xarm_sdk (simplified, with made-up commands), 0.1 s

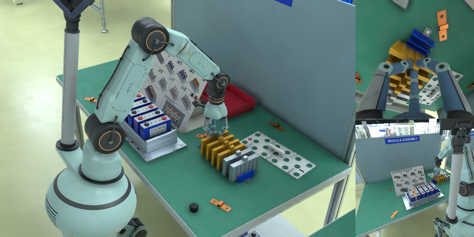R 417 -51 101, 0 -1 -100, 100 0 0, 9, tips 0 -12 144, 12 6 145, -11 5 145. Base. Camera -502 -1191 1153, 45 70 -56, 84 -54 0
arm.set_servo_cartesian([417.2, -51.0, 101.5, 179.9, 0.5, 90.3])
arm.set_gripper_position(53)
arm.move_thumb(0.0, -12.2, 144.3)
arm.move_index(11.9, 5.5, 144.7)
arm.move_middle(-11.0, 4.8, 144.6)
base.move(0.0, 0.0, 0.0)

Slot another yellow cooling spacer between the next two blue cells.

arm.set_servo_cartesian([417.0, -50.1, 130.1, 179.8, 0.5, 90.2])
arm.set_gripper_position(2)
arm.move_thumb(0.0, -5.0, 140.7)
arm.move_index(-1.0, -0.4, 137.1)
arm.move_middle(1.9, -1.1, 137.0)
base.move(0.0, 0.2, 0.0)
